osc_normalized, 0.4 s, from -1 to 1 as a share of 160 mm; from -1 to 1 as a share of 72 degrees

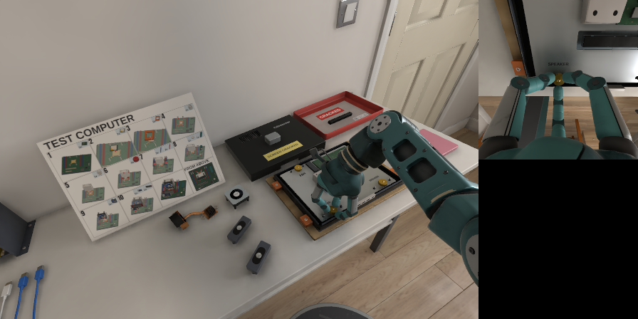R 279 152 43, 0 0 -100, 31 -95 0, 18, tips 0 -15 152, 15 8 152, -17 10 153. Base. Camera -113 183 559, 65 36 -67, 37 -92 -13

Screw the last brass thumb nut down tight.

[0.000, 0.002, -0.001, 0.000, -0.001, -0.010, 0.73, 0.000, 0.062, -0.052, -0.074, -0.042, -0.082, 0.072, -0.041, -0.081, 0.000, 0.000, 0.000]
